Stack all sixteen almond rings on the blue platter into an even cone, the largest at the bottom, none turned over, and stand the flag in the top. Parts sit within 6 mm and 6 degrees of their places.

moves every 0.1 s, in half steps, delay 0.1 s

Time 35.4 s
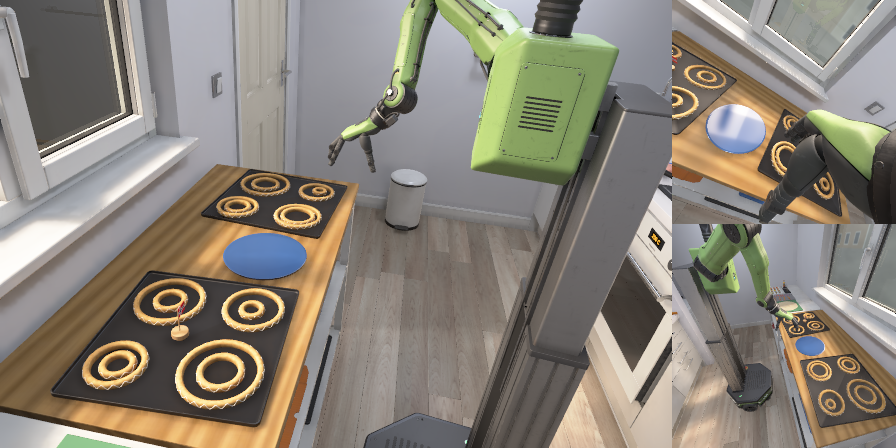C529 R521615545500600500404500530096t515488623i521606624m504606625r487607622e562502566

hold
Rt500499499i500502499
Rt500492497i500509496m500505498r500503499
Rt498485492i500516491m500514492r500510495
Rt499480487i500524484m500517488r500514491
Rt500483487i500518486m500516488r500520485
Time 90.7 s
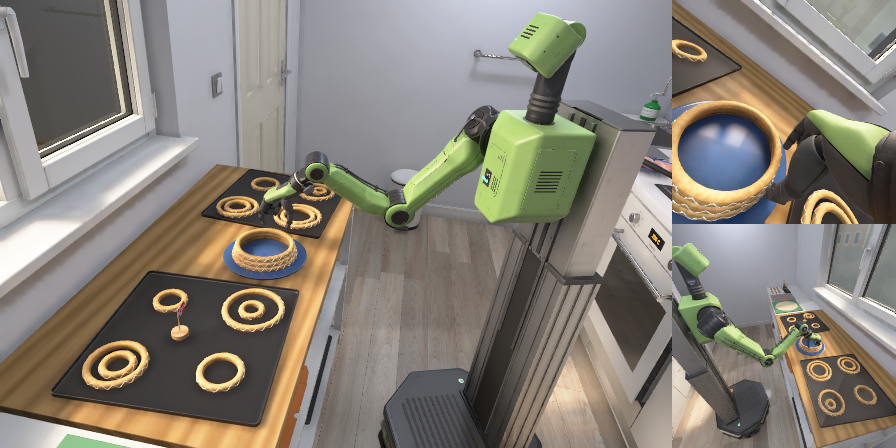C529 R469667551496600501402495519037t515510625i515582625m506543574r490540566e560653557

R527512582501534496500t500513499i501486499m500500499r500500499
R528512578500534498500t499494501i499507501m500500501r500500501
R528512576500534498500t500496500m500500501
R526510574500534498500
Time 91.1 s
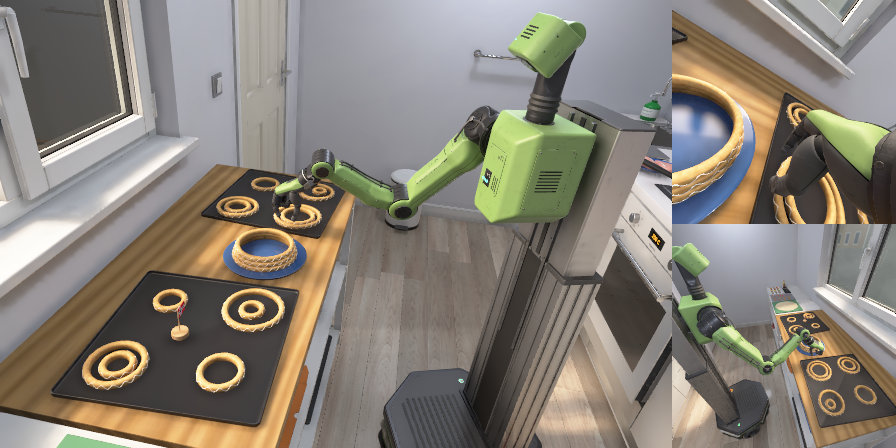C529 R475670569498600501410498544022t515521624i516571625m506543573r490540565e565653569

R525510570498534498500t500497500
R523508566500532498500
R521508555500528498500
R516506545500522500500
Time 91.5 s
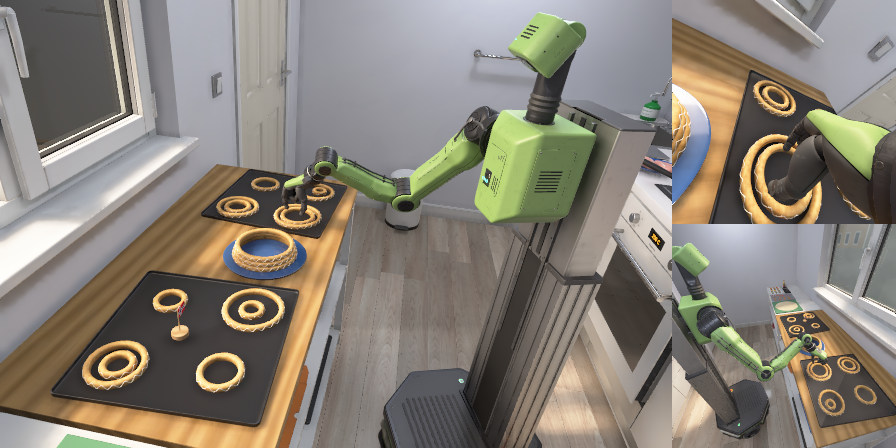C529 R481672584500600500424500565033t515514624i515580626m506543574r490540566e568651579

R511502526500514500500
hold
hold
R500500500
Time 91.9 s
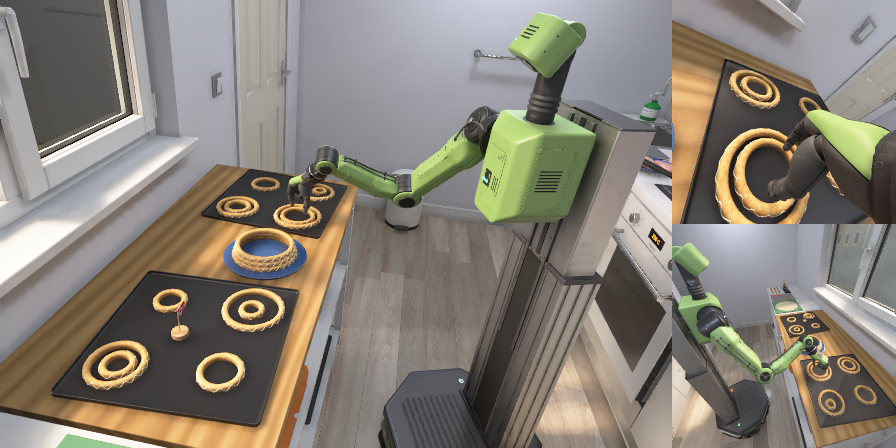C529 R483673590500600500432500573033t515514624i515580625m506543574r490540566e570650582

R500502500
R500510500
R498518500500498498500
R498522498
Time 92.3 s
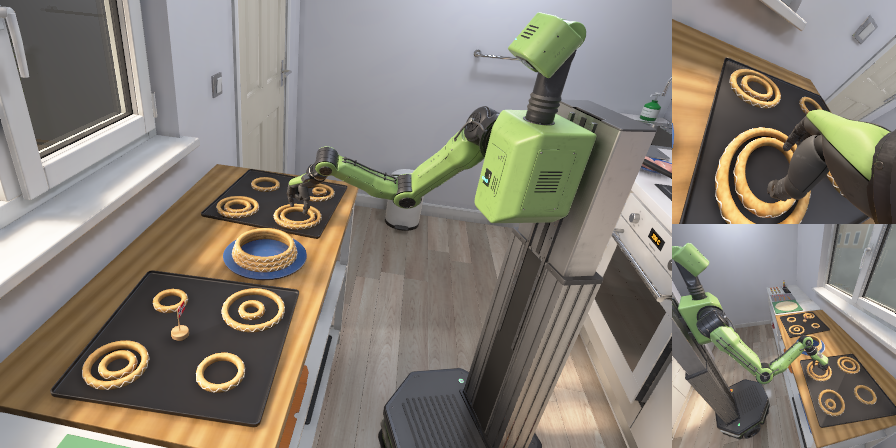C529 R483675590500600500432500573033t515514624i515580625m506543574r490540566e570650582

R498522498498498500500
R500524498
R500522500500498500500
R498512500500498500500
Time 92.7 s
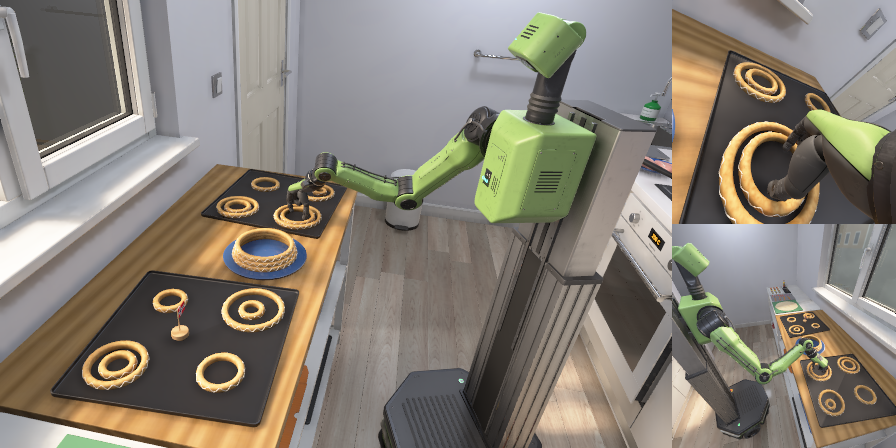C529 R483680590501600499431501572033t515514624i515580625m506543574r490540566e571651581

hold
hold
Rt501491500
Rt503494501
hold
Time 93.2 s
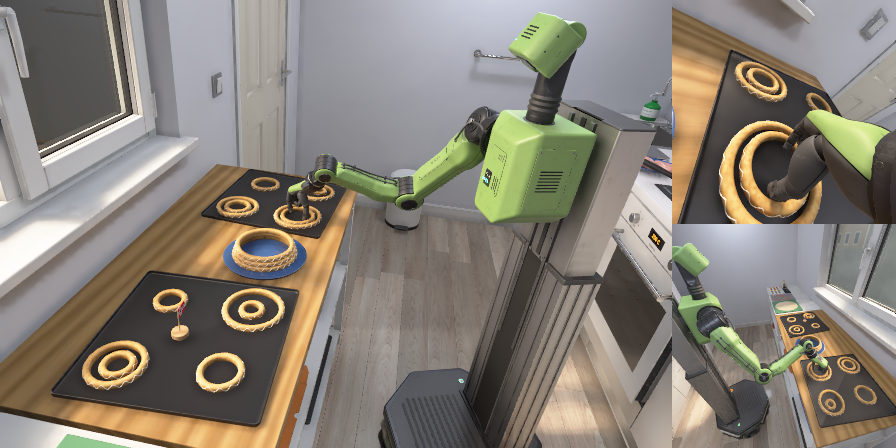C529 R483680590501600499430501572036t515510625i514579625m506543574r490540566e571652581

Rt503497501
Rt502496501
Rt501494500
R500504498t500491499
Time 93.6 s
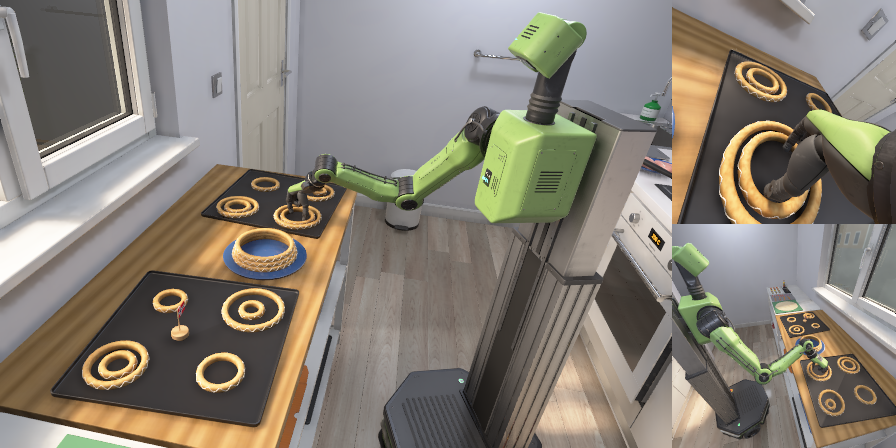C529 R483680590500600499430501572037t518509626i515579625m506543574r490540566e571652581

Rt500487499
hold
Rt500487498
Rt500487498i500505500
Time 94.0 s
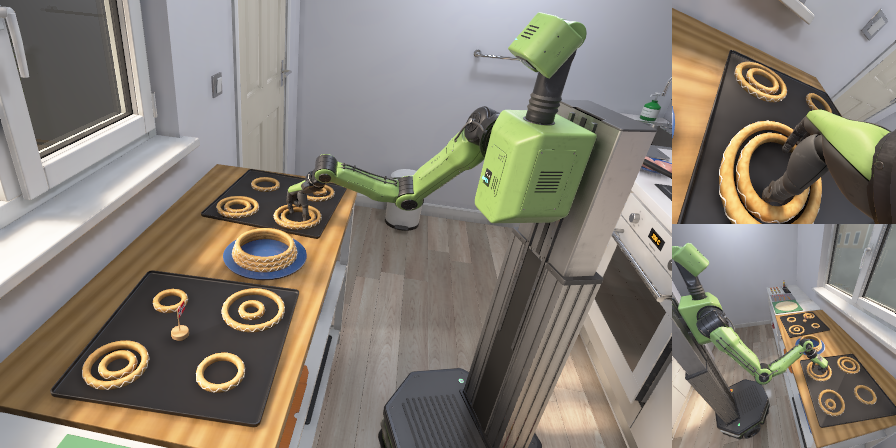C529 R483680590500600499430501572039t518505626i515575625m506543574r490540566e571652581

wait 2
R500502498t500487498
hold
R499500496
R501498496
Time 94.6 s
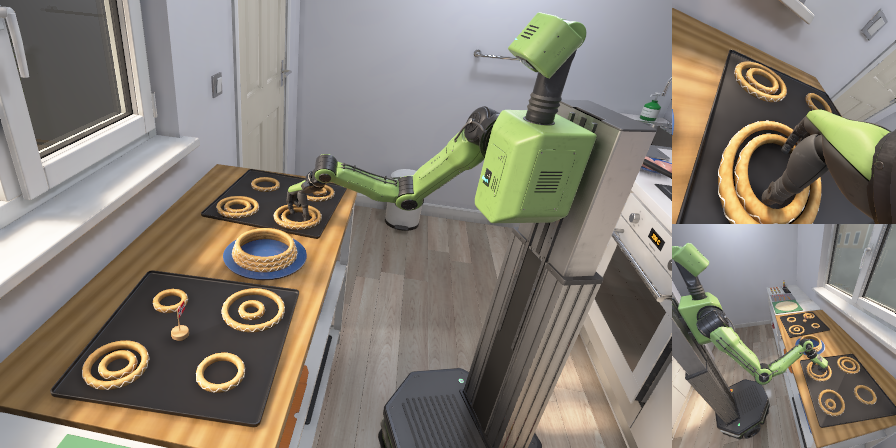C529 R483680590500600499430501572041t517502626i516573625m506543574r490540566e572652581

R500494498
R498490498500502500500
R498482498500504500500
R500476500
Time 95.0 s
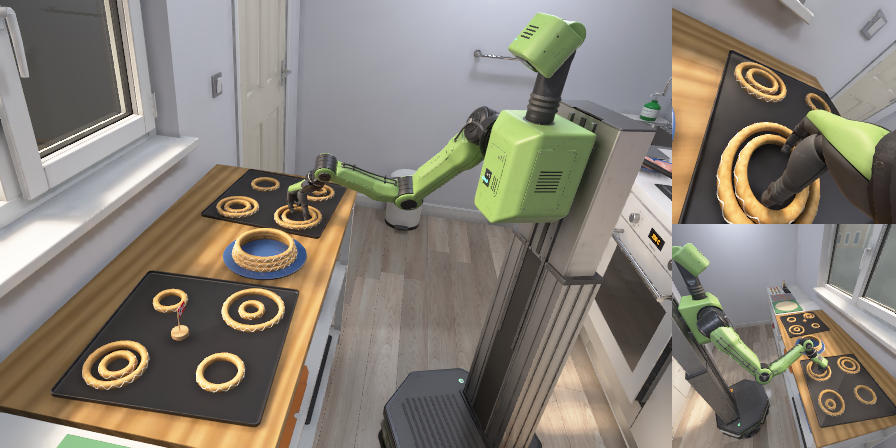C529 R483679590501600499431501572041t517501626i516572625m506543574r490540566e571651581

R500472500500504500500
R500474500
R500484500
hold
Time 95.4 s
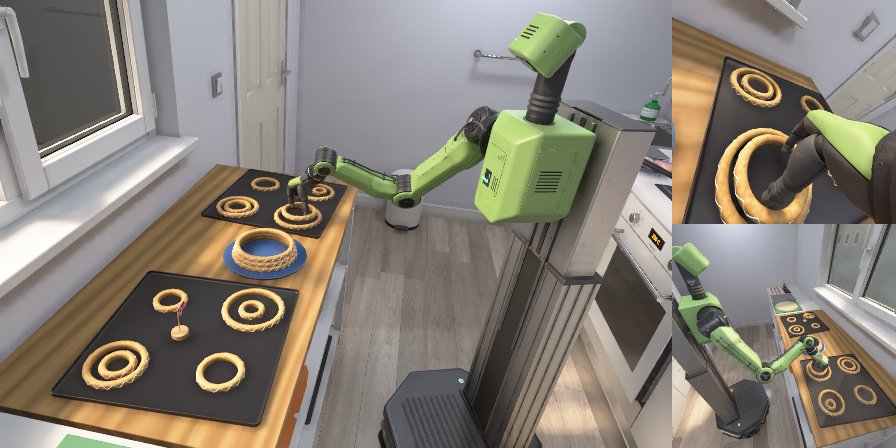C529 R483674590501600499433501574041t517501626i516572625m506543574r490540566e569650582

hold
R493490509500504500500
R485484520500506500500
R475486533502506500500
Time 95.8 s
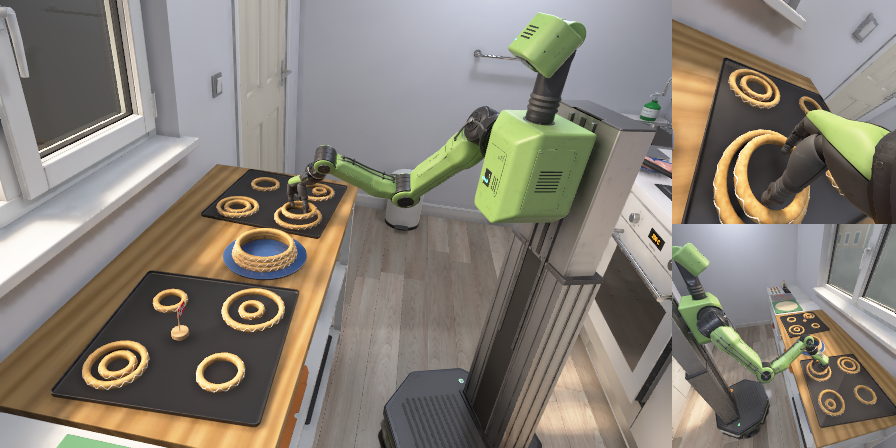C529 R482673590501600499433501575041t517501626i516572625m506543574r490540566e568649582

R468490542502506500500
R466494544502506500500
R471498538
R475498533502502502500
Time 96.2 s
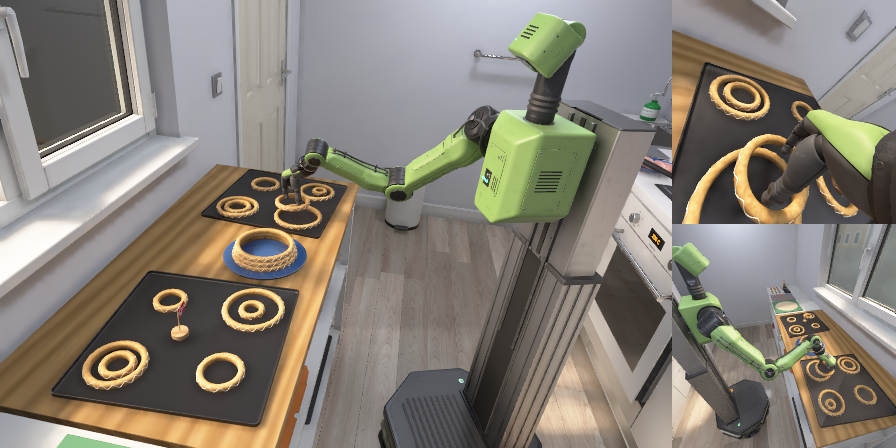C529 R476670599501600500437501578041t517501626i516572625m506543574r490540566e562644583

R478498531
R473500537502500502500
R465502548502498502500
R458506555502496500500
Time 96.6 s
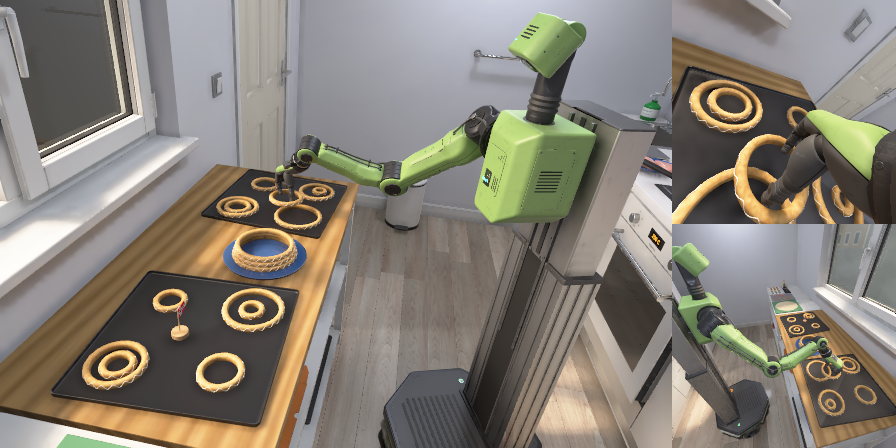C529 R470670606500600501438500578041t517501626i516572625m506543574r490540566e558640584

R456508557502494502500
R463508547502494502500
R475508535502494502500
R487504518502496502500
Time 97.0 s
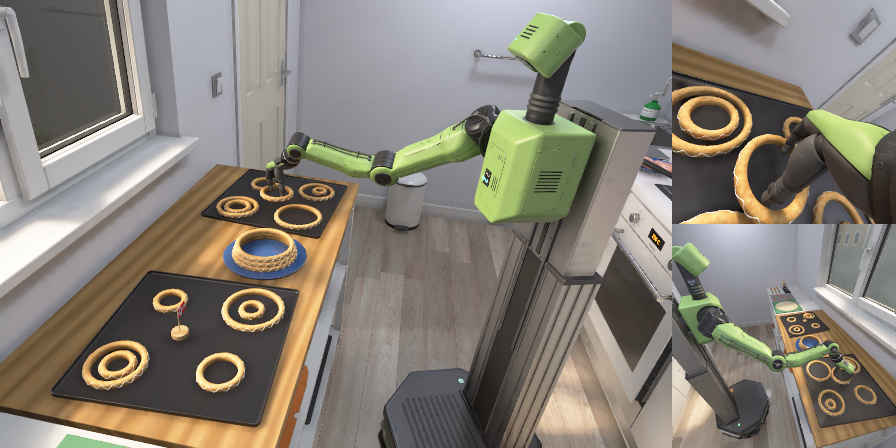C529 R461672618500600502435499576041t517501626i516572625m506543574r490540566e550632584

hold
hold
hold
R500508500500498500500
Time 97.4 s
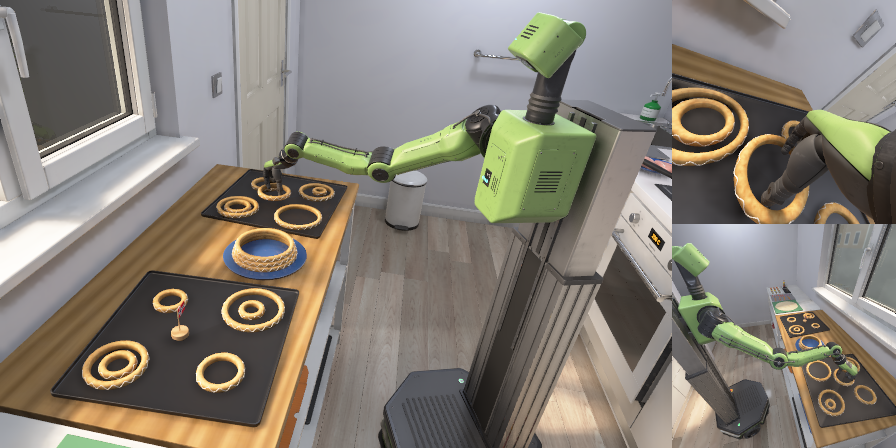C529 R459673620499600502434497575041t517501626i516572625m506543574r490540566e549630584

R498518500
R498522500500498500500
R498520500500498500500
R500522498500498500500
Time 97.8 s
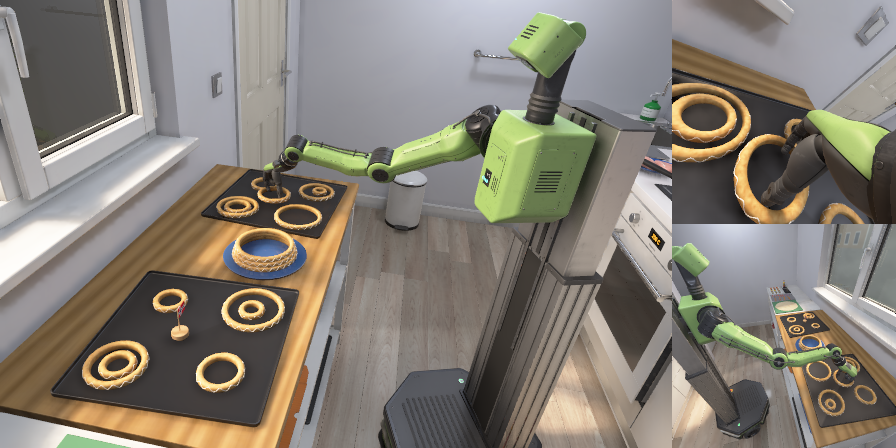C529 R459676621499600502433497574041t517501626i516572625m506543574r490540566e548630583

R500518498
R500512498500498500500
hold
hold
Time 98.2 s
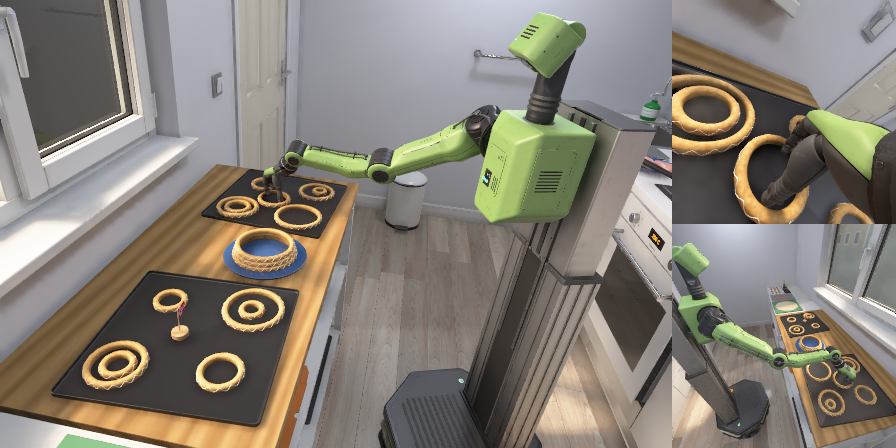C529 R459680621499600502432497573041t517501626i516572625m506543574r490540566e548630583

hold
Rt498496498i499499501
Rt498504498i499498501
hold
Rt499508499i500498500
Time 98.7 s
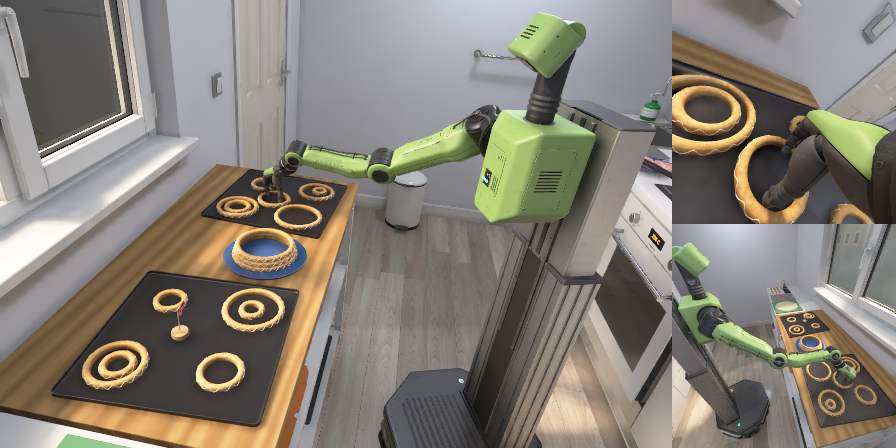C529 R459680620499600502431497573040t516502625i515571625m506543574r490540566e548630583

Rt499511500
Rt500512500
Rt500512500
Rt500512500
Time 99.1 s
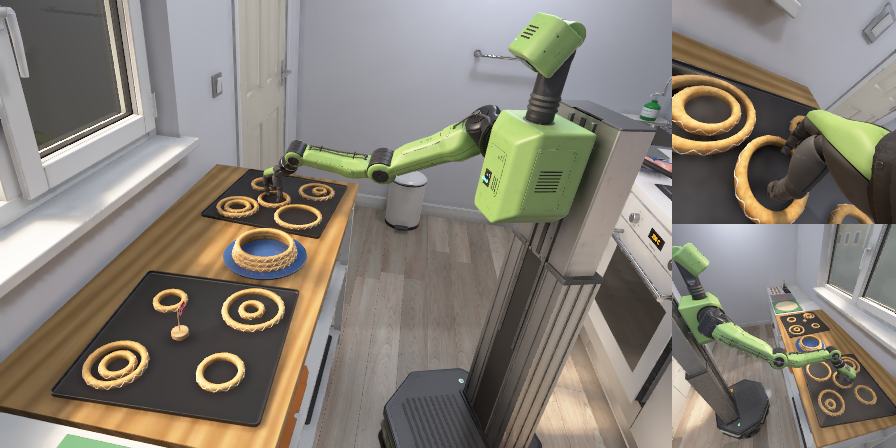C529 R459680620499600502431497573027t515514625i515569625m506543574r490540566e548630583

Rt500502500i500497500
Rt500504499i500492499m500500498r500500499
Rt500501500i499500500m499500500r500500501
Rt500506499i500497499r499500500
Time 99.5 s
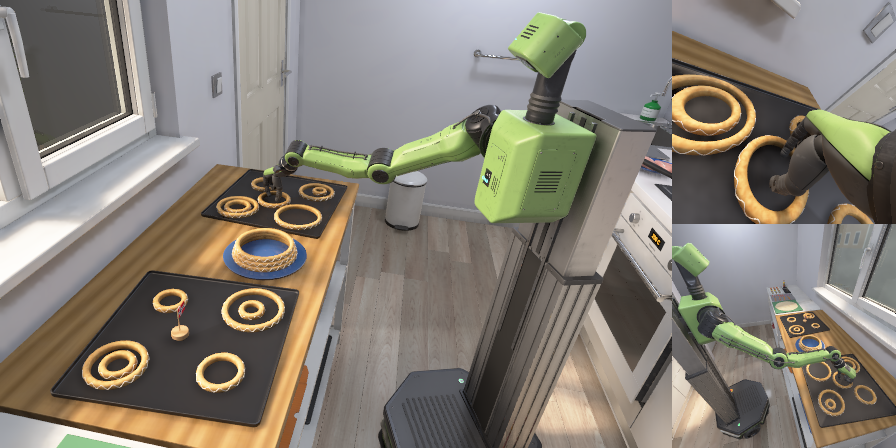C529 R459680620499600502431497573018t515521624i515565625m506543573r490540565e548630583

R500498500t500502500i500504500m500500501r500500501
R500482500500502500500t500502500
R500464500500504500500
R500456500
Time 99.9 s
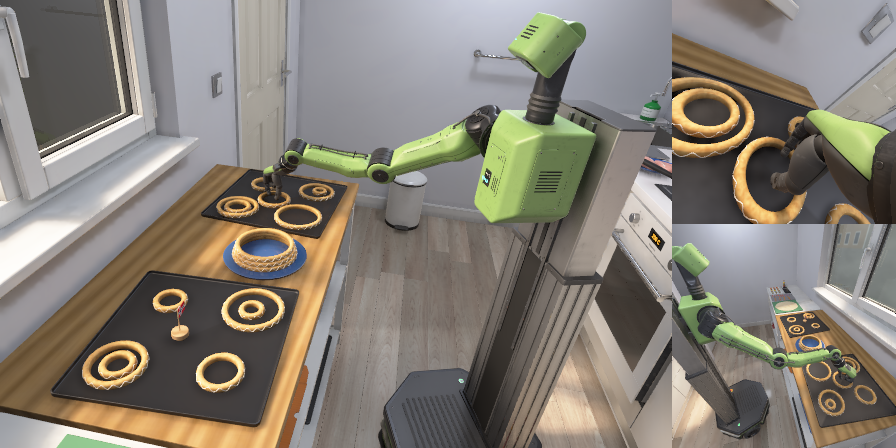C529 R459677620499600502432497573016t515524624i515568625m506543574r490540566e548630583

R500460500500502500500
R500476500500502500500
hold
hold
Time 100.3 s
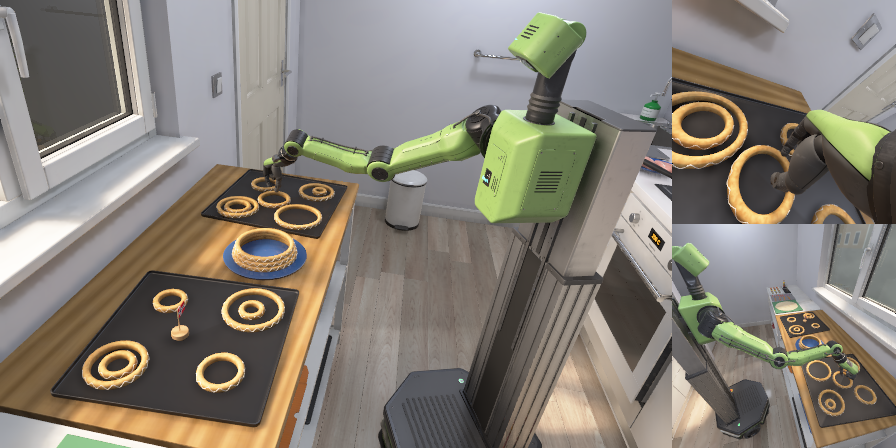C529 R459671620499600502434497575016t515525624i515568625m506543574r490540566e548629584

R512500486500502500500t500495500i500506500
R527502467500504500500t500487500i500514500
R541504449498506500500t500479500i500521500
R551504436t500474500i500525500
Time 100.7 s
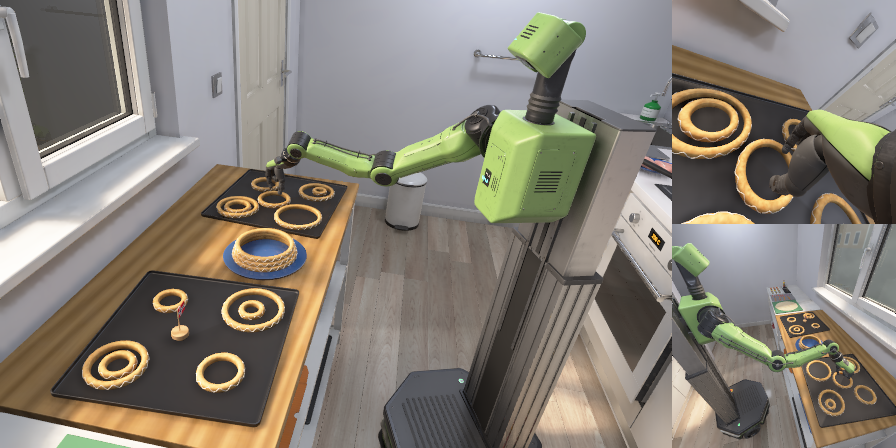C529 R462671616499600502435497576028t515517624i515577625m506543574r490540566e551633584

R558506427t500475499i500525499
R561508422498498498500t500482498
R559508425496496497500
R554506431496494497500
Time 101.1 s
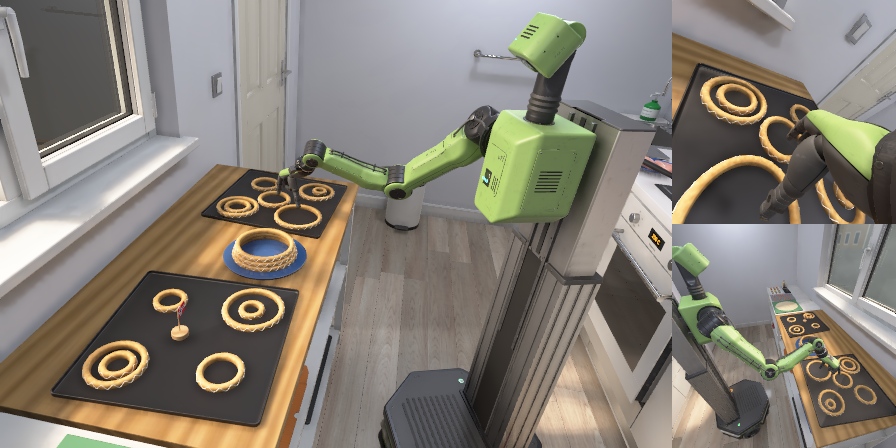C529 R475672600499600501435498576069t515489623i515605624m506543574r490540566e563644584

R542504443498492498500t500499500
R530504458498492498500
R515504476
hold
